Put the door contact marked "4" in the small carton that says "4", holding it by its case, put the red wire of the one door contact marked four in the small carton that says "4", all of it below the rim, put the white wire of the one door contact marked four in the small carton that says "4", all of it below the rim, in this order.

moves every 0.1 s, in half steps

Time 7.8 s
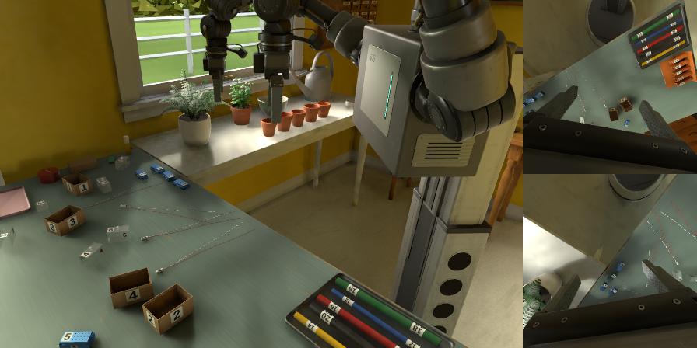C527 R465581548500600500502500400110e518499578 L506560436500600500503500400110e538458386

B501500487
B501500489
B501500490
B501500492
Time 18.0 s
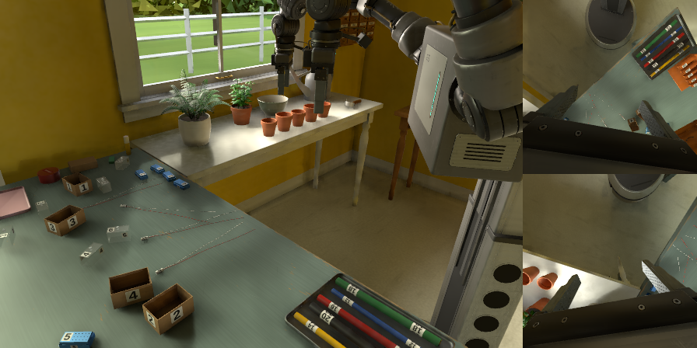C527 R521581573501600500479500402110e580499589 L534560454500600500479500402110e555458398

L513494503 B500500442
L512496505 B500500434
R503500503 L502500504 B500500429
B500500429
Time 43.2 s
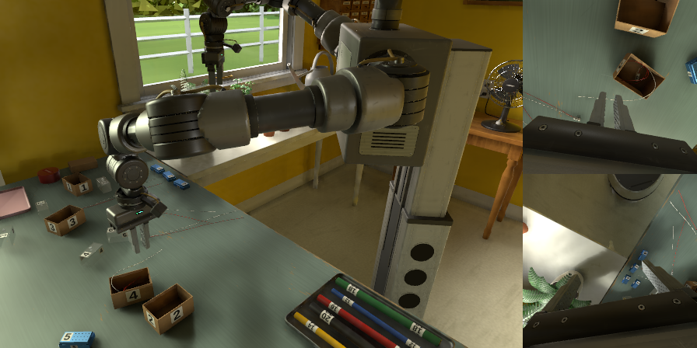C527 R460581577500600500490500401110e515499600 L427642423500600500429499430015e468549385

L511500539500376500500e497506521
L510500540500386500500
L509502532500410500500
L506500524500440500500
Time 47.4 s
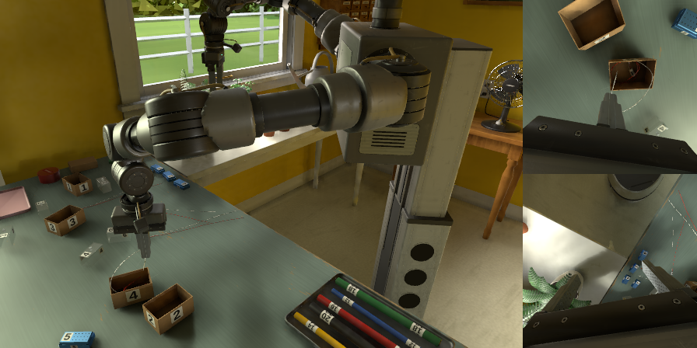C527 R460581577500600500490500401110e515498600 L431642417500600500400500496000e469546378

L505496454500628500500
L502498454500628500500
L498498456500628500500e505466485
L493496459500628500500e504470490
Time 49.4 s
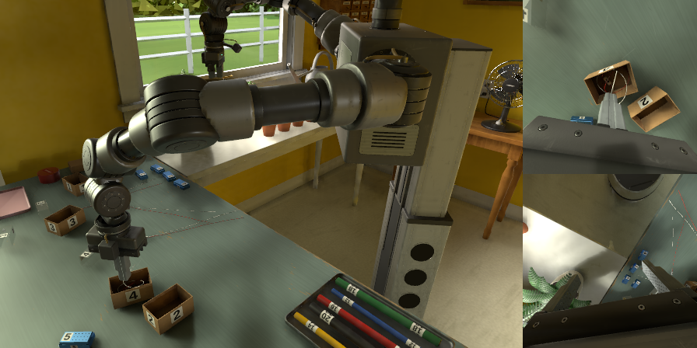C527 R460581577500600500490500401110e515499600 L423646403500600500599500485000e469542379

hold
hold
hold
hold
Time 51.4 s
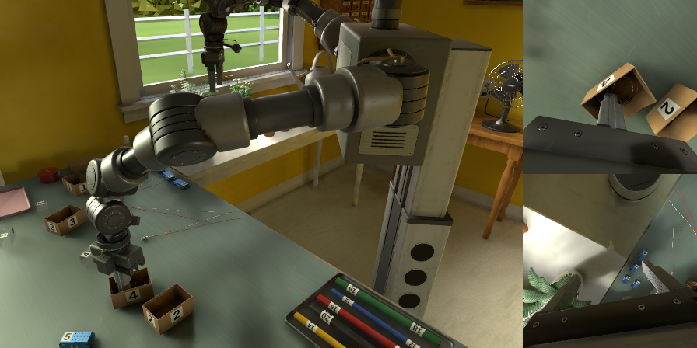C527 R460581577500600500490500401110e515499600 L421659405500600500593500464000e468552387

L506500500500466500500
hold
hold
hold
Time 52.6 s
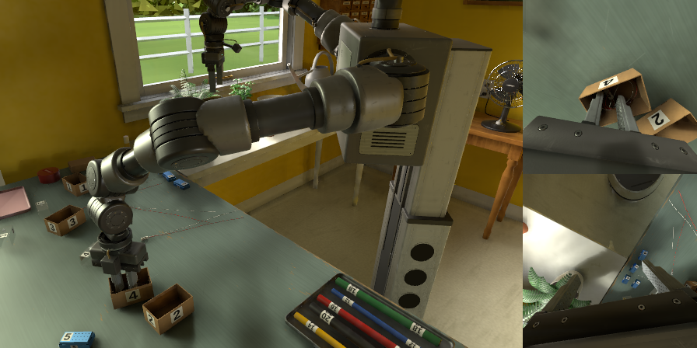C527 R460581577500600500490500401110e515499600 L421658406500600500599500488024e468553385

L509480505500412500500
L506452502500430500500
L503420500500462500500
L502394501
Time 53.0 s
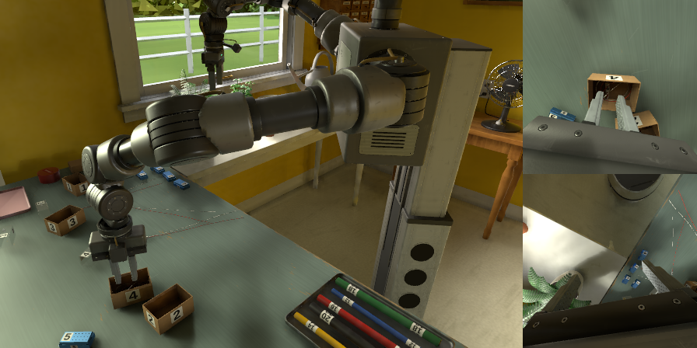C527 R459581577500600500490500401110e515499600 L422648406500600500596500529024e469549381

L502396501
L502416501
L501450498500500500521
L500478500
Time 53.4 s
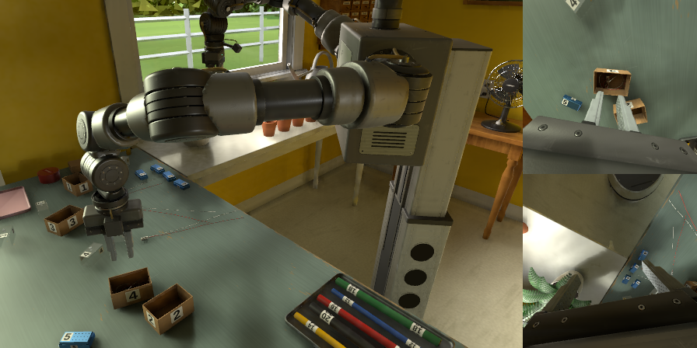C527 R460581577500600500490500401110e515499600 L423634406499600500596501529024e470539377

hold
hold
L500500500
hold
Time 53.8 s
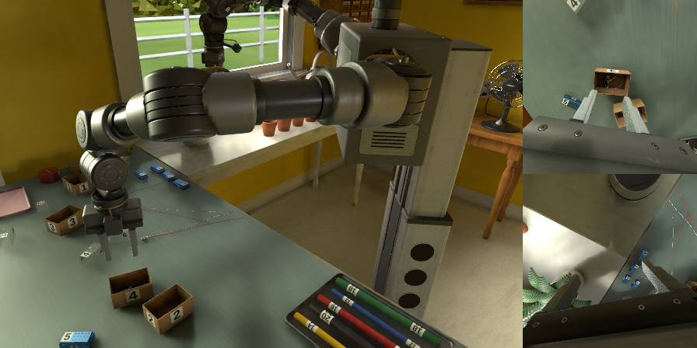C527 R460581577500600500490500401110e515499600 L422633406499600500596501529045e470538376

hold
hold
hold
hold
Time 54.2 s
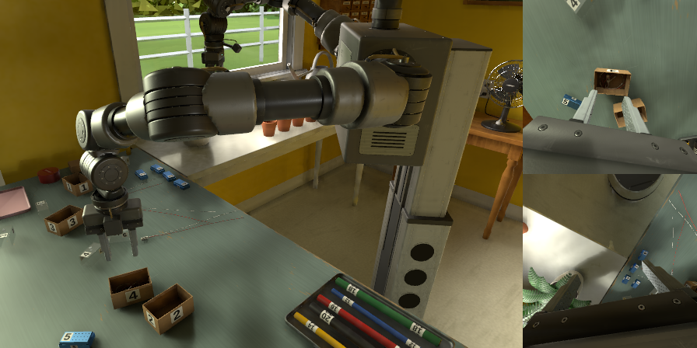C527 R460581577500600500490500401110e515499600 L422633406500600500596500529045e470538376

done
